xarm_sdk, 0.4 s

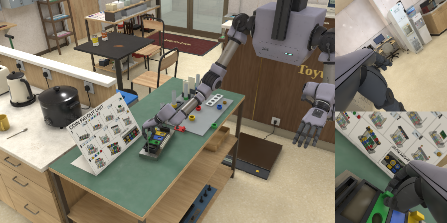R 555 -486 58, 4 -2 -100, 33 -94 3, 9, tips 15 35 125, 22 59 126, 5 59 126, -12 43 56, -28 40 51. L 470 294 367, 34 -3 -94, -94 -3 -33, 96, tips 15 12 123, 26 -105 124, 5 -106 125, -16 -106 122, -40 -102 103. Base. Camera 1531 510 1116, -64 -55 -53, -64 77 -3
right.set_servo_cartesian([555.1, -485.7, 58.1, 178.1, -2.0, 19.3])
right.set_gripper_position(83)
right.move_thumb(14.7, 34.6, 124.5)
right.move_index(21.5, 59.2, 125.6)
right.move_middle(5.0, 58.7, 125.8)
right.move_ring(-11.8, 42.7, 55.7)
right.move_little(-27.8, 40.5, 50.7)
left.set_servo_cartesian([470.5, 293.5, 367.0, -160.4, -2.4, -89.2])
left.set_gripper_position(850)
left.move_thumb(15.0, 12.0, 123.1)
left.move_index(25.9, -105.4, 124.4)
left.move_middle(5.0, -106.2, 125.3)
left.move_ring(-16.1, -106.3, 121.7)
left.move_little(-39.7, -102.0, 103.2)
base.move(0.0, 0.0, 0.0)

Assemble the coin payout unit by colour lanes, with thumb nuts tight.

right.set_servo_cartesian([555.1, -485.8, 58.2, 178.1, -2.0, 19.3])
right.set_gripper_position(214)
right.move_thumb(14.7, 27.3, 124.7)
right.move_index(21.7, 65.8, 125.6)
right.move_middle(5.0, 65.7, 125.8)
right.move_ring(-11.6, 39.7, 64.0)
right.move_little(-27.5, 38.2, 58.0)
base.move(-0.1, 0.0, 0.0)
